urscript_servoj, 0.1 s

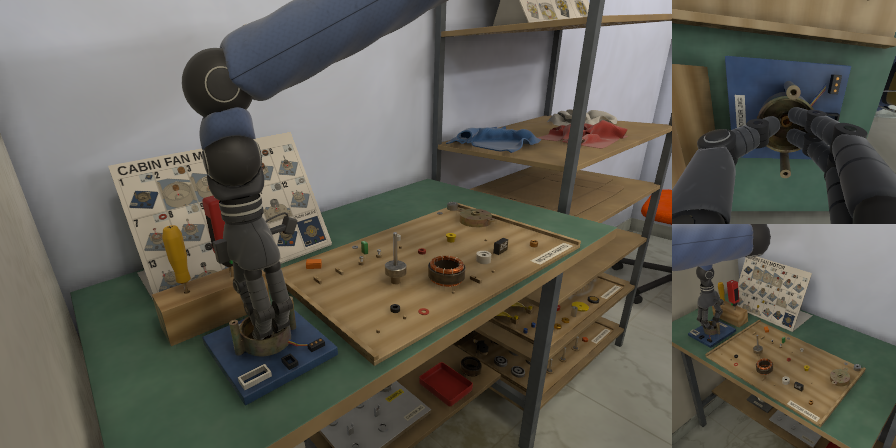R joints 85 10 -111 88 -69 -2 -14, 721 80 57, -4 0 -100, -100 -4 4, 9, tips 0 -17 176, 15 15 178, -15 15 178. Torso joints 894. Base. Camera 193 267 445, 78 -50 -39, -56 -82 -7
servoj([1.4864, 0.1766, -1.9355, 1.5392, -1.2016, -0.0364, -0.2418])
rq_move(240)
set_thumb([0.000, -0.017, 0.176])
set_index([0.015, 0.015, 0.178])
set_middle([-0.015, 0.015, 0.178])
set_torso([0.894])
set_base([0.000, 0.000, 0.0000])

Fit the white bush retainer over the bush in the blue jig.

servoj([1.4987, 0.1807, -1.9265, 1.5512, -1.2137, -0.0283, -0.2348])
rq_move(236)
set_thumb([0.000, -0.019, 0.176])
set_index([0.015, 0.017, 0.178])
set_middle([-0.015, 0.017, 0.178])
set_base([0.000, 0.000, -0.0004])
